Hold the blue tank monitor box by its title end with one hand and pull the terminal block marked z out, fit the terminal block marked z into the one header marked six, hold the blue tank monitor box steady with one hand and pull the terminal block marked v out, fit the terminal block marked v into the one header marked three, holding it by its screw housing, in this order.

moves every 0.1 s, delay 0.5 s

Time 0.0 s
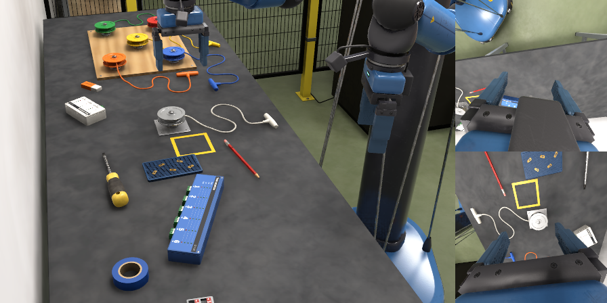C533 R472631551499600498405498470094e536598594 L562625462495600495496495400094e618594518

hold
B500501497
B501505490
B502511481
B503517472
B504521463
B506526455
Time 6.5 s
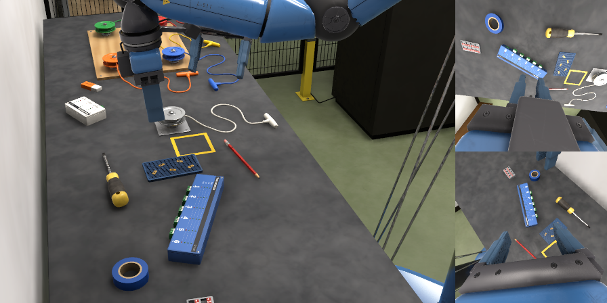C533 R492617508483579441403497525088e578592561 L466619470510599498485504599025e540569467

L500499500
R501500500
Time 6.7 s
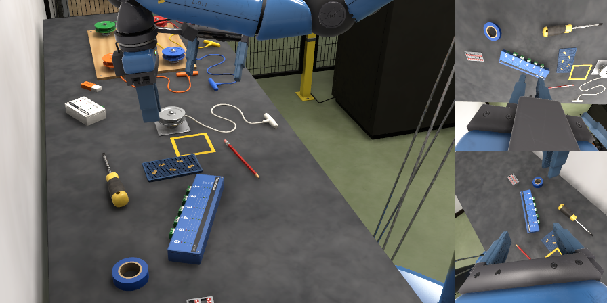C533 R491616504485576436402498522088e576591560 L465619470510599498499502600025e539567467

hold
hold
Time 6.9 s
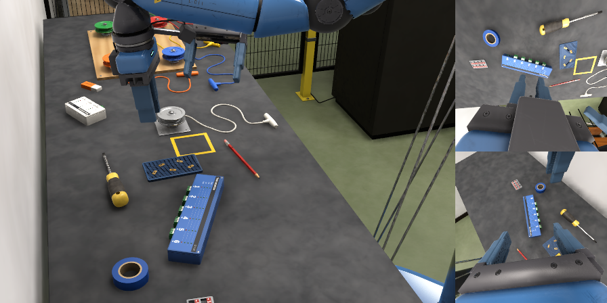C533 R491616501486572432402499519088e575591560 L464619469512599498513500599025e537565467

hold
R500501500 L500501500
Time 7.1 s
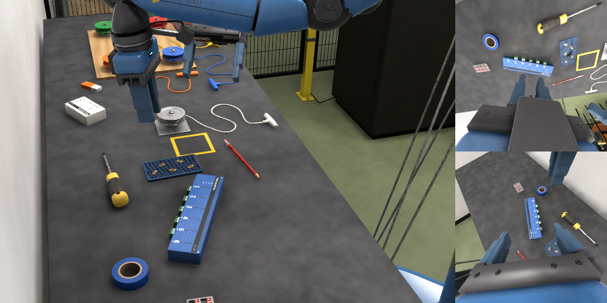C533 R491615501487571431402500518088e574590560 L464619469512599498518500598025e537565467

R500505500e500505500 L500505500e500506500
R501511500e500512500 L500511500e500512500
R500517500e500518500 L500516500e500518500
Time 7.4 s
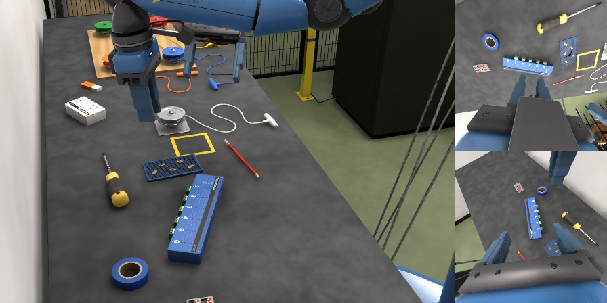C533 R491615501487571430402500518088e574590560 L464619469512599498518500598025e537565467

R500521500e500520500 L500521500e500521500
R500525500e501521500 L500525500e500521500
R500525500e501520500 L500525500e500520500
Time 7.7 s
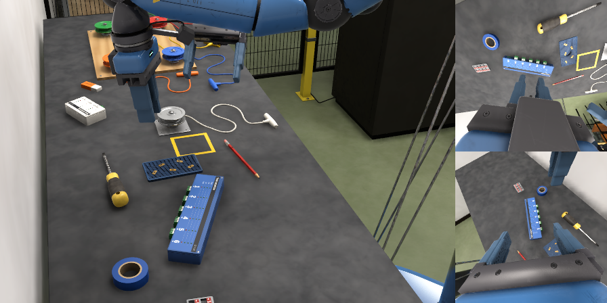C533 R491615501487571431402500518088e574590560 L464619469512599498518500598025e537565467

R500521500e500520500 L500521500e500520500
R501519500e500520500 L501519500e500521500
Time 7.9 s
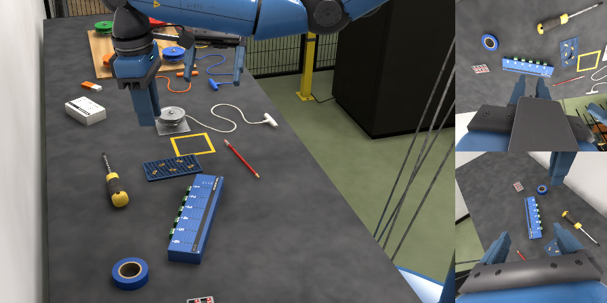C533 R491618501487571431402500518088e574593560 L464622469512599498518500598025e537567467

R501519500e500520500 L501519500e500520500
R500518500e499519500 L500518500e500520500
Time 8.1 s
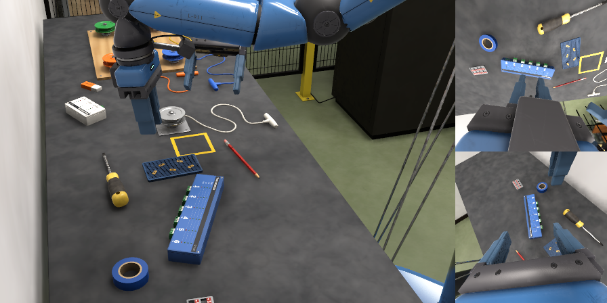C533 R491623501487571431402500518088e574598560 L464626469512599498518500598025e537572467

R500518500e499520500 L500518500e500520500
R500519500e500520500 L500519500e500520500
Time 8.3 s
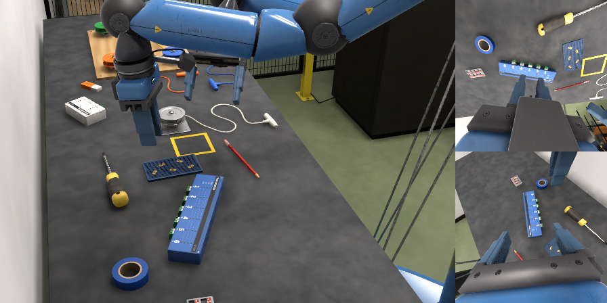C533 R491629501487571431402500518088e575602560 L464632469512599498518500598025e537576467

R500520500e500520500 L500520500e500520500
R500521500e500520500 L500521500e500520500
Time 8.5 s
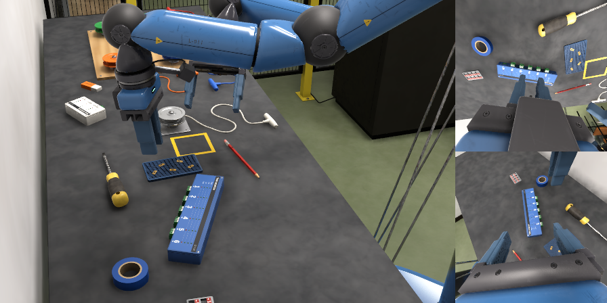C533 R491633501487571430402500518088e575607560 L464637469512599498518500598025e537581467

R500519500e500520500 L501519500e500520500
R501518500e500519500 L501518500e500520500
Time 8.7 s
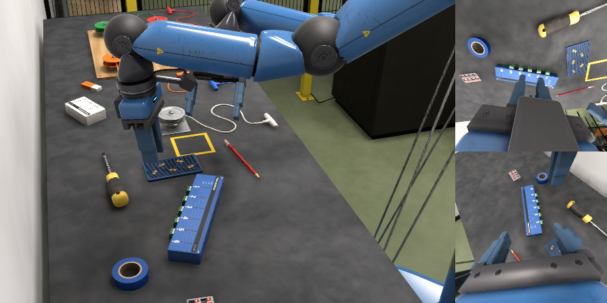C533 R491638501487571431402500518088e575611560 L464641469512599498518500598025e537585467

R501518500e500519500 L500518500e500519500
R500519500e500519500 L500519500e500519500
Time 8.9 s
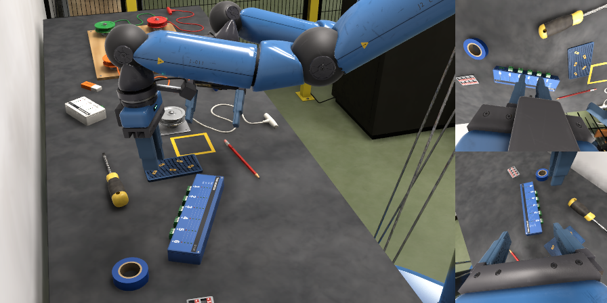C533 R491642501487571431402500518088e575616560 L464646469512599498518500598025e537590467

R500517500e499519500 L500517500e500519500
R500512500e498519500 L500513500e500520500
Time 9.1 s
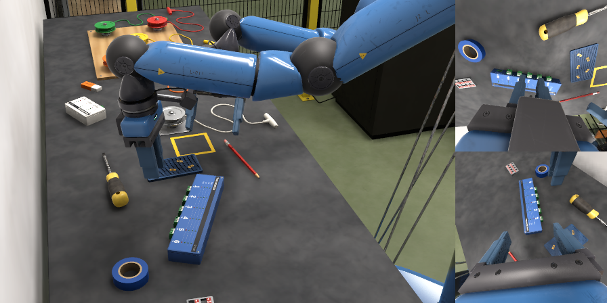C533 R491647501487571431402500518088e575620560 L464650469512599498518500598025e537594467

R500506500e499512500 L500506500e500513500
hold
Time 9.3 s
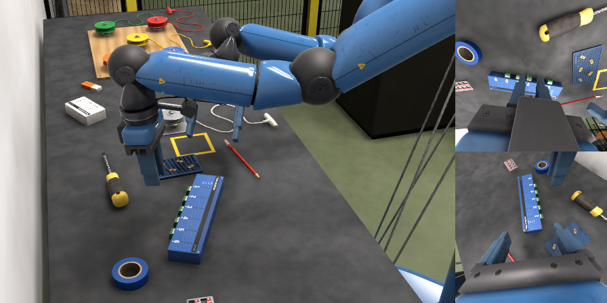C533 R491651501487571431402500518088e575625560 L464654469512599498518500598025e537599467

hold
hold
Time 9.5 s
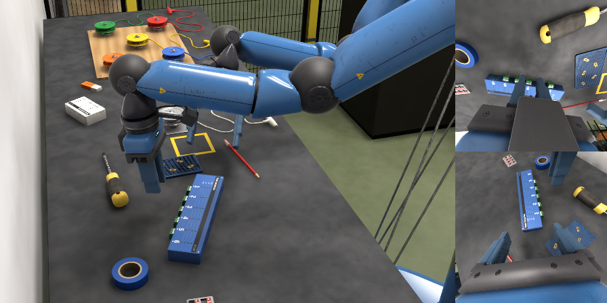C533 R491655501487571431402500518088e575629560 L464659469512599498518500598025e537603467

R501501500
hold
